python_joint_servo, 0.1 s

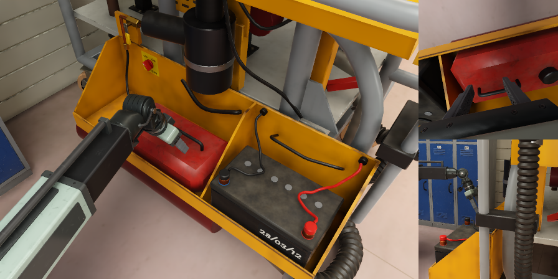R joints -62 150 -8 -64 18, 447 673 201, 31 32 -89, -71 70 1, 66. Torso joints 241. Camera 468 -83 1008, 8 68 -72, 99 -11 0
arm.servo_j([-1.078, 0.150, -0.136, -1.123, 0.322])
arm.gripper.move(0.066)
torso.move(0.241)

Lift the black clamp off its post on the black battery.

arm.servo_j([-1.023, 0.131, -0.143, -1.152, 0.333])
